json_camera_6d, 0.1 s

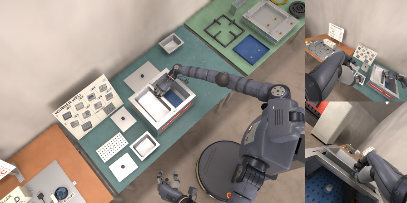R 50 -31 1690, -35 71 61, -56 36 -74, 1, tips 16 39 124, 21 56 126, 3 53 125, -12 54 122, -27 50 109. L 64 307 1056, 6 -46 89, 100 2 -6, 19, tips 15 -23 124, 15 -71 126, 7 -44 74, -10 -40 66, -21 -39 60. Base. Camera 1737, -5 -38 -92
{"right": {"position": [0.050, -0.031, 1.690], "rotation": [0.749, 0.606, -0.267, -0.560, 0.364, -0.744], "gripper": 0.001, "thumb": [0.016, 0.039, 0.124], "index": [0.021, 0.056, 0.126], "middle": [0.003, 0.053, 0.125], "ring": [-0.012, 0.054, 0.122], "little": [-0.027, 0.050, 0.109]}, "left": {"position": [0.064, 0.307, 1.056], "rotation": [-0.013, -0.887, -0.461, 0.998, 0.017, -0.059], "gripper": 0.019, "thumb": [0.015, -0.023, 0.124], "index": [0.015, -0.071, 0.126], "middle": [0.007, -0.044, 0.074], "ring": [-0.010, -0.040, 0.066], "little": [-0.021, -0.039, 0.060]}, "base": [0.000, 0.000, 0.000]}

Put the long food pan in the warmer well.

{"right": {"position": [0.051, -0.032, 1.686], "rotation": [0.749, 0.607, -0.267, -0.558, 0.359, -0.748], "gripper": 0.001, "thumb": [0.016, 0.040, 0.123], "index": [0.021, 0.055, 0.125], "middle": [0.003, 0.053, 0.124], "ring": [-0.012, 0.054, 0.120], "little": [-0.027, 0.051, 0.109]}, "left": {"position": [0.065, 0.307, 1.056], "rotation": [-0.012, -0.887, -0.462, 0.998, 0.017, -0.058], "gripper": 0.019, "thumb": [0.015, -0.023, 0.124], "index": [0.015, -0.071, 0.126], "middle": [0.007, -0.044, 0.074], "ring": [-0.010, -0.040, 0.066], "little": [-0.021, -0.039, 0.060]}, "base": [0.000, 0.000, 0.000]}
